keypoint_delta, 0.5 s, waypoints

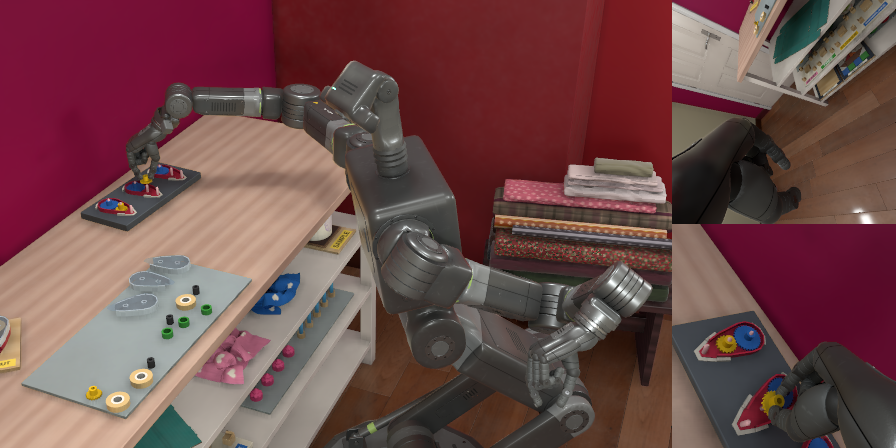R -505 1049 2039, 0 100 0, -100 0 -3, 2, tips 15 34 124, 16 59 126, 7 44 67, -10 41 59, -22 41 54. L 342 1019 1140, -4 91 -41, 100 0 -10, 12, tips 15 -27 124, 16 -65 126, 7 -44 74, -10 -40 66, -21 -39 59. Base. Camera 1941, -1 51 86, 100 1 0

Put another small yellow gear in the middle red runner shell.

R500510501495500499504500500t501504498i501496498m500500500r500500501l501499500 L500500500500500500500500500t500500500i500500500m500500499r500500500l501500499 B500500500
